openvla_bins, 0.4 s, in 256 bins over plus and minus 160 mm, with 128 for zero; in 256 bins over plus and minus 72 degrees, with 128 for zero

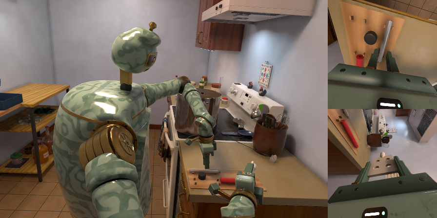R 280 219 711, 47 -24 85, -11 -97 -21, 63. L 198 259 1027, 8 95 30, -2 -30 95, 23. Base. Camera 597, 6 -95 -30

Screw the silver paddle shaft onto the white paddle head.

128 128 128 128 128 128 124 119 141 133 128 128 128 54 128 128 128
